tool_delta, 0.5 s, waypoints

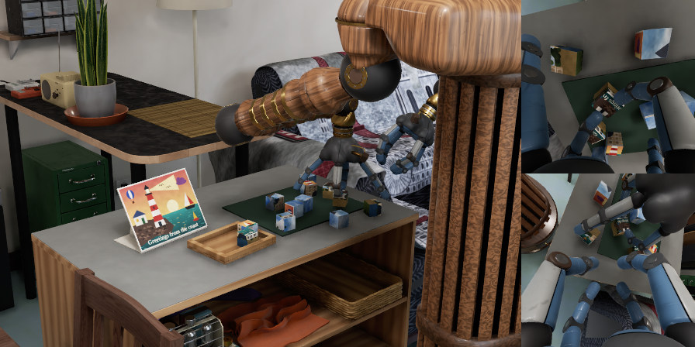R 396 728 2203, -61 77 -20, -31 0 95, 51, tips 0 -35 179, 36 0 179, 0 35 179, -36 0 179. L 241 799 2131, 0 100 0, -27 0 -96, 33, tips 0 26 163, 134 0 167, 0 -27 163, -133 0 167. Base. Camera 857, 0 33 95, 100 0 0

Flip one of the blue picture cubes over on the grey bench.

R501497503500500500501t500500500i500500500m500500500r500500500 L460566455499500478486t500494496i493500505m500509495r516500509 B500500500
